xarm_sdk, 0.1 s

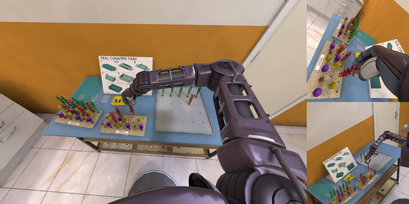R 485 36 221, 0 0 -100, 65 76 0, 11, tips 13 28 104, 20 51 105, 5 51 105, -9 35 47, -18 35 42. Base. Head -12 50. Camera 127 -17 641, 63 -13 -77, -20 -98 0
arm.set_servo_cartesian([484.5, 35.8, 220.6, -180.0, 0.1, 139.5])
arm.set_gripper_position(111)
arm.move_thumb(13.0, 27.9, 104.1)
arm.move_index(19.9, 50.8, 105.1)
arm.move_middle(5.3, 51.3, 104.9)
arm.move_ring(-8.8, 35.3, 46.7)
arm.move_little(-18.5, 35.3, 42.4)
base.move(0.0, 0.0, 0.0)
head.move(-11.6, 50.0)

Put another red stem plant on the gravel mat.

arm.set_servo_cartesian([481.6, 46.0, 187.2, -180.1, -0.1, 139.7])
arm.set_gripper_position(4)
arm.move_thumb(13.4, 39.8, 100.1)
arm.move_index(18.8, 44.4, 103.2)
arm.move_middle(4.9, 45.5, 102.1)
arm.move_ring(-9.0, 35.4, 46.5)
arm.move_little(-18.1, 35.3, 42.3)
